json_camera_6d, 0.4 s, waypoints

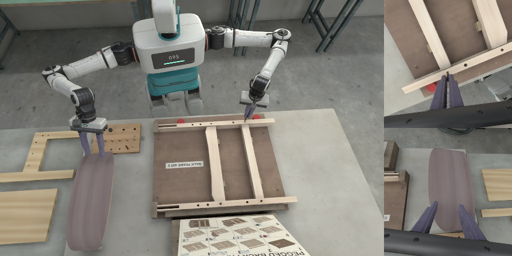R -415 106 916, -6 85 52, -99 -11 6, 54. L 296 -68 1145, 0 48 88, -98 -17 10, 6. Base. Camera 1911, 0 -48 -88
{"right": {"position": [-0.415, 0.106, 0.916], "rotation": [-0.106, 0.515, -0.850, -0.992, -0.108, 0.059], "gripper": 0.054}, "left": {"position": [0.296, -0.068, 1.145], "rotation": [-0.198, 0.859, -0.473, -0.980, -0.173, 0.095], "gripper": 0.006}, "base": [0.000, 0.000, 0.000]}

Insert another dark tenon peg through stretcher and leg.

{"right": {"position": [-0.415, 0.106, 0.916], "rotation": [-0.106, 0.515, -0.850, -0.992, -0.108, 0.059], "gripper": 0.054}, "left": {"position": [0.297, -0.060, 1.161], "rotation": [-0.198, 0.855, -0.480, -0.980, -0.172, 0.098], "gripper": 0.000}, "base": [0.000, 0.000, 0.000]}
